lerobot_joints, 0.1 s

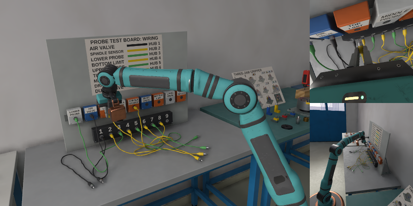R joints -22 20 67 -16 78 -132, 879 257 194, 34 -16 -93, -42 -91 0, 13. Base. Camera 12 948 582, 61 -74 -30, -78 -62 -5
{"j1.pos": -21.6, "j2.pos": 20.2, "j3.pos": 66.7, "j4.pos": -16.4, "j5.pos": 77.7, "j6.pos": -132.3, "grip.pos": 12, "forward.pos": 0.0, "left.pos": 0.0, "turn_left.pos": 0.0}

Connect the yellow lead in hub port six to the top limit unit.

{"j1.pos": -21.5, "j2.pos": 20.4, "j3.pos": 66.6, "j4.pos": -16.4, "j5.pos": 77.6, "j6.pos": -132.3, "grip.pos": 0, "forward.pos": 0.2, "left.pos": -0.1, "turn_left.pos": 0.0}
